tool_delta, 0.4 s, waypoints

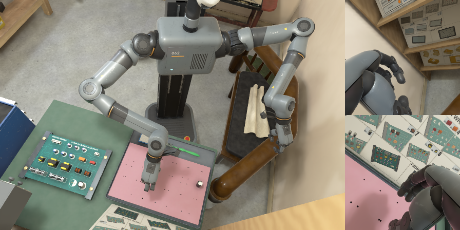R 1 1050 254, 1 100 -1, -29 -1 -96, 45, tips 16 16 124, 26 77 125, 6 78 125, -13 40 66. L 562 981 415, 0 100 -1, -36 1 93, 11, tips 17 -28 107, 26 -65 109, 6 -44 75, -13 -40 66. Base. Camera 1164, 7 87 49, 100 -8 0

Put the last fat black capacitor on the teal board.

R638453502500499500500t500500500i500500500m500500500r500500500 L500500500500500500501t500500500i500500500m500500500r500500500 B500500500
